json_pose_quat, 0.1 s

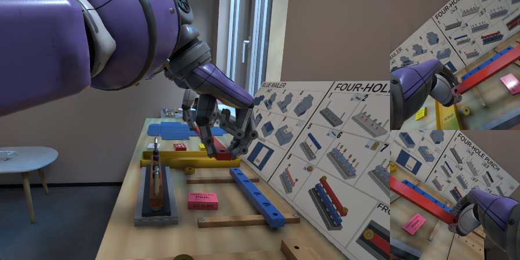R 564 -146 141, -1 0 -100, 100 -3 -1, 18, tips 15 31 124, 24 64 125, 6 64 125, -10 43 55. L 571 79 142, -1 1 -100, -100 3 1, 18, tips 15 -30 124, 23 -64 125, 6 -64 125, -10 -42 56. Base. Camera 448 -521 247, 18 97 -19, 98 -18 4
{"right": {"position": [0.564, -0.146, 0.141], "rotation": [0.004, -0.718, -0.696, 0.003], "gripper": 0.018, "thumb": [0.015, 0.031, 0.124], "index": [0.024, 0.064, 0.125], "middle": [0.006, 0.064, 0.125], "ring": [-0.010, 0.043, 0.055]}, "left": {"position": [0.571, 0.079, 0.142], "rotation": [0.002, 0.696, -0.718, -0.006], "gripper": 0.018, "thumb": [0.015, -0.030, 0.124], "index": [0.023, -0.064, 0.125], "middle": [0.006, -0.064, 0.125], "ring": [-0.010, -0.042, 0.056]}, "base": [0.000, 0.000, 0.000]}

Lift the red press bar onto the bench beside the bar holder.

{"right": {"position": [0.593, -0.155, 0.122], "rotation": [0.001, -0.718, -0.696, -0.001], "gripper": 0.003, "thumb": [0.018, 0.057, 0.114], "index": [0.022, 0.051, 0.120], "middle": [0.005, 0.051, 0.119]}, "left": {"position": [0.601, 0.070, 0.124], "rotation": [-0.001, 0.696, -0.718, -0.001], "gripper": 0.003, "thumb": [0.018, -0.055, 0.115], "index": [0.022, -0.050, 0.121], "middle": [0.005, -0.051, 0.120]}}
